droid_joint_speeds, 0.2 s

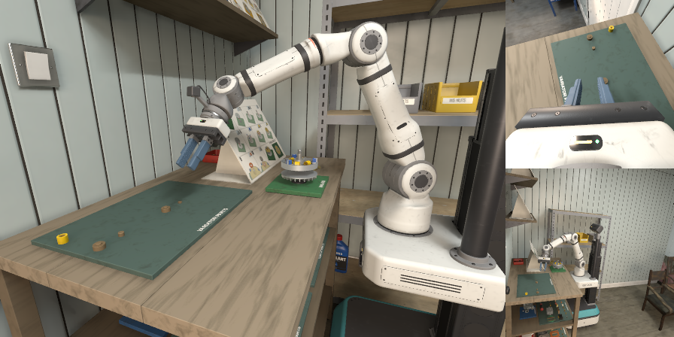R joints -26 20 93 48 45 100, 577 378 969, 18 67 -72, 97 -23 3, 30. Torso joints 306. Base. Camera 200 888 1117, 37 -89 -26, -93 -38 -2

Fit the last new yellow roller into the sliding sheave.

[-0.23, 0.52, -0.59, 0.15, -0.28, 0.25, 0.73, 0.000, 0.000, 0.000, 0.00]
